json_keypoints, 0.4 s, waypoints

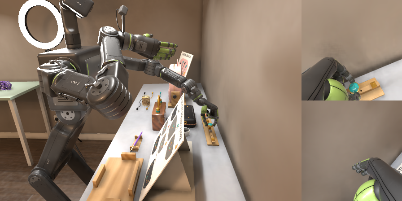R 412 -21 509, 45 89 -1, 82 -42 -38, 96, tips 15 -12 123, 21 106 124, 4 106 125, -13 107 122, -28 104 102. L 635 97 83, 1 -39 -92, -100 -1 -1, 11, tips 15 -29 124, 15 -66 125, 7 -43 68, -9 -40 60, -21 -40 54. Base. Camera 476 -870 577, -14 93 -35, 99 13 -5
{"right": {"points": [357.4, -128.1, 510.2, 364.2, 3.5, 530.6, 459.5, -45.8, 486.4], "thumb": [14.9, -12.0, 123.1], "index": [21.1, 105.6, 124.2], "middle": [3.9, 106.3, 125.3], "ring": [-12.6, 106.7, 121.6], "little": [-28.2, 104.4, 102.2]}, "left": {"points": [634.0, 143.1, 193.8, 619.6, 96.6, 83.0, 650.3, 96.8, 83.2], "thumb": [14.9, -28.8, 124.3], "index": [15.2, -65.6, 125.5], "middle": [6.6, -43.5, 67.9], "ring": [-9.5, -40.3, 60.0], "little": [-20.8, -39.6, 54.5]}, "base": [0.0, 0.0, 0.000]}

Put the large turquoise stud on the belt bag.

{"right": {"points": [357.1, -127.1, 510.4, 364.0, 4.5, 530.6, 459.2, -44.9, 486.4]}, "left": {"points": [590.1, 214.0, 207.0, 580.6, 167.5, 96.3, 600.6, 167.6, 96.4], "thumb": [16.0, -38.8, 122.3], "index": [16.3, -56.0, 123.4], "middle": [6.6, -44.6, 64.5], "ring": [-9.8, -41.7, 58.0], "little": [-21.0, -40.7, 52.8]}, "base": [0.0, 0.1, 0.000]}
